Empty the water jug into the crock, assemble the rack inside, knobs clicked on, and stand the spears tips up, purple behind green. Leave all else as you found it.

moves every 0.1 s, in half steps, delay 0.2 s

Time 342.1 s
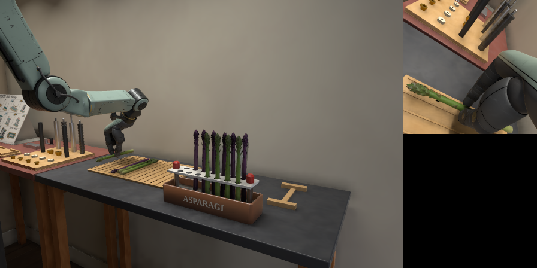C511 R410579542497600502421496562000t519543648i522568651m508553578r487550569e392514455

R507480490513512508500
R512478486518518511500
R516476481521522514500
R518476477524522515500
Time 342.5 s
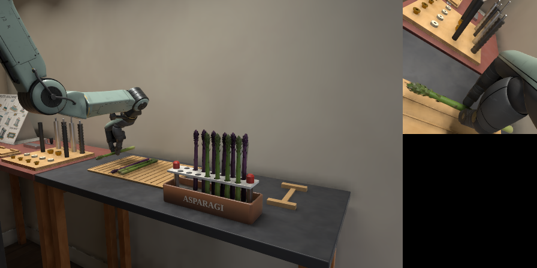C511 R412575541492599512428486568000t519543648i522568651m508553578r487550569e391516449

R520478473525522516500
R522480469525524516500
R523480468525524514500
R523480468525524514500
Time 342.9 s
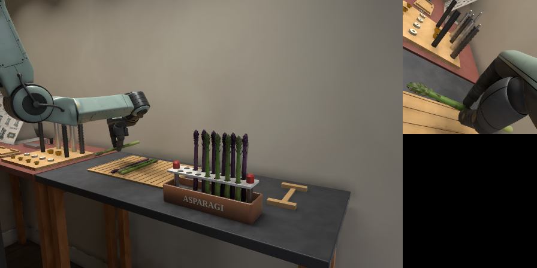C511 R416569536484594532443465575000t519543648i522568651m508553578r487550569e386520437

R524482465524524515500t502507499r500501500
R525486464524524515500
R525486464524524515500
R525484464525524514500
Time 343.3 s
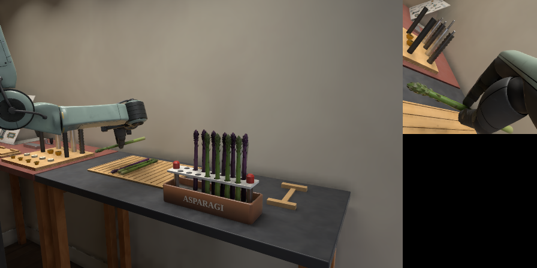C511 R421565529482584551462446575000t520543649i522568651m508553578r487551569e380522428

R524484462525526514500
R524486462524526515500
R526486461524526515500
R526486461524524515500
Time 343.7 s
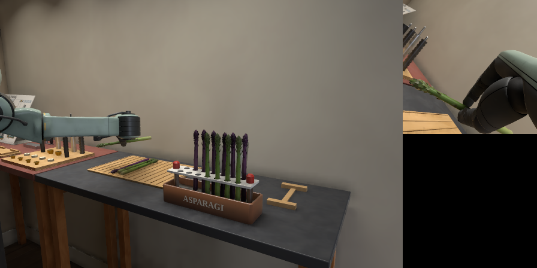C511 R427560522485571569483429569000t520543649i522568651m508553578r487551569e372523422

R523488460522524513500
R524488462522526513500
R523488460524526515500
R524486459524526515500t500507498
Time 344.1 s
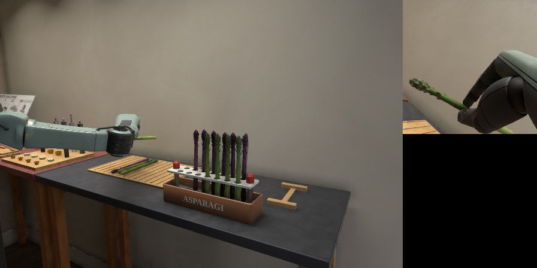C511 R433557513493556583503417556000t520543649i522568651m508553578r487551569e366523418

R524486459524526515500
R523488460524524515500
R524488462522524513500
R526486461522526513500
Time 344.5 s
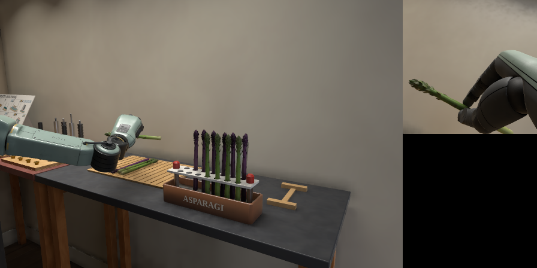C511 R439553505504540592522410538000t520543649i522568651m508553578r487551569e360523417

R524486459524526515500
R524486459524526515500
R524486459524526515500
R524486459524526515500
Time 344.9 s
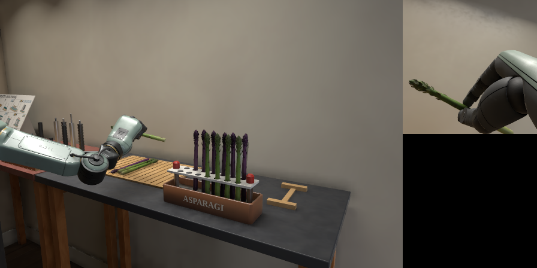C511 R445549496518525595537409516000t520543649i522568651m508553578r487551569e355522416

R526486458524524515500
R526486458524524515500
R528486457524526515500
R528486457524526515500
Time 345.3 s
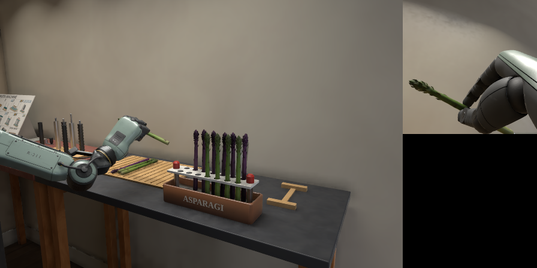C511 R452545486534511593549413492000t520543649i522568651m508553578r487551569e351521415

R529486456525526516500
R529484456525524516500
R529484456524524515500
R531486454524526515500
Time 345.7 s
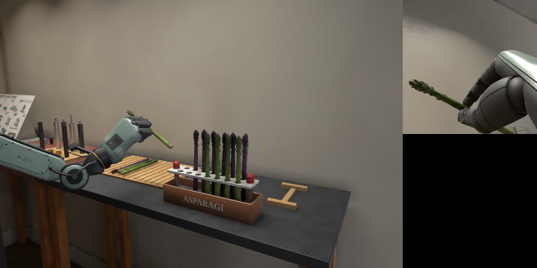C511 R459541475550500586555423468000t520543649i522568651m508553578r487551569e348521413

R531488454525524516500
R532488456525524516500
R534488455525524516500
R536488455525524516500
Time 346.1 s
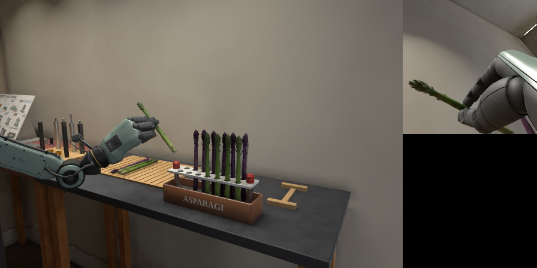C511 R466538465566492575556438445000t520543649i522568651m508553578r487551569e346520411

R536488458525524516500
R537490460525524516500t499507498
R537490460525524516500
R538492461524522519500
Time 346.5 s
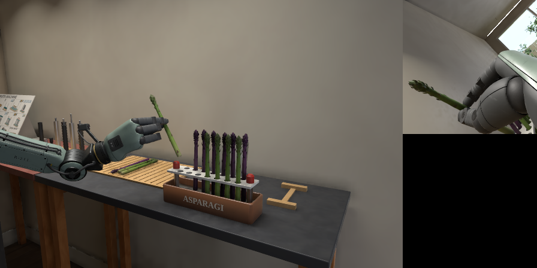C511 R475535454579488561551457426000t520543649i522568651m508553578r487551569e347520410

R539494466524522519500
R540496470526522518500
R541498474526522518500
R542502479526522518500
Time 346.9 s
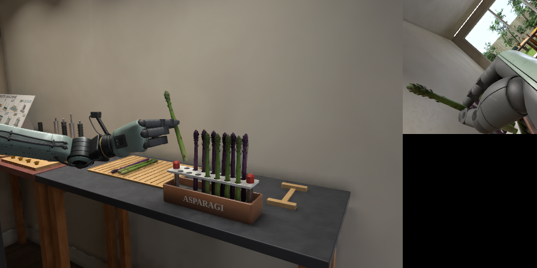C511 R483534445589489545542479412000t519543649i522568651m508553578r487551569e349521410

R541506484526520518500
R539510488524520519500
R532512493520518517500
R525512496518514514500
